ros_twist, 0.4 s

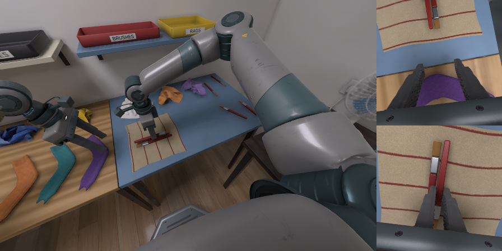R 530 -13 31, 0 -1 -100, 100 0 0, 13. L 519 184 100, 0 -34 -94, -100 0 0, 59. Base. Head -23 49. Camera 127 -28 529, 60 -25 -76, -38 -92 0

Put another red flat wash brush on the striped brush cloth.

right_twist: {linear: {x: 0.001, y: 0.001, z: -0.014}, angular: {x: 0.00, y: 0.00, z: 0.00}}
right_gripper: {position: 0.009}
left_twist: {linear: {x: 0.000, y: 0.000, z: 0.000}, angular: {x: 0.00, y: 0.00, z: 0.00}}
left_gripper: {position: 0.059}
cmd_vel: {linear: {x: 0.000, y: 0.000}, angular: {z: 0.000}}
head: {pan: 0.00, tilt: 0.00}
